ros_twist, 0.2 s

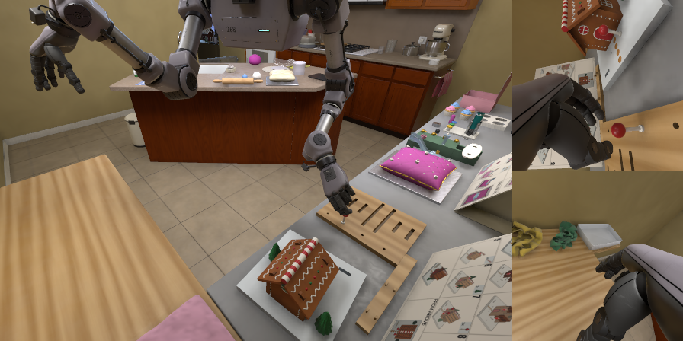R 550 -274 458, 9 2 -100, 23 -97 0, 96, tips 15 -12 123, 26 105 124, 5 106 125, -16 106 122, -40 102 103. L 221 426 90, -9 67 -74, -97 -21 -7, 32, tips 15 -23 124, 23 -70 125, 5 -70 125, -11 -40 66, -27 -37 59. Base. Camera 855 456 630, -71 -40 -57, -48 88 -1

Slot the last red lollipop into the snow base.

right_twist: {linear: {x: 0.000, y: 0.000, z: 0.000}, angular: {x: 0.00, y: 0.00, z: 0.00}}
right_gripper: {position: 0.096}
right_thumb: {thumb_x: 0.000, thumb_y: 0.000, thumb_z: 0.000}
right_index: {index_x: 0.000, index_y: 0.000, index_z: 0.000}
right_middle: {middle_x: 0.000, middle_y: 0.000, middle_z: 0.000}
right_ring: {ring_x: 0.000, ring_y: 0.000, ring_z: 0.000}
right_little: {little_x: 0.000, little_y: 0.000, little_z: 0.000}
left_twist: {linear: {x: 0.002, y: 0.000, z: -0.072}, angular: {x: 0.00, y: 0.00, z: 0.00}}
left_gripper: {position: 0.032}
left_thumb: {thumb_x: 0.000, thumb_y: 0.000, thumb_z: 0.000}
left_index: {index_x: 0.000, index_y: 0.000, index_z: 0.000}
left_middle: {middle_x: 0.000, middle_y: 0.000, middle_z: 0.000}
left_ring: {ring_x: 0.000, ring_y: 0.000, ring_z: 0.000}
left_little: {little_x: 0.000, little_y: 0.000, little_z: 0.000}
cmd_vel: {linear: {x: 0.000, y: 0.000}, angular: {z: 0.00}}
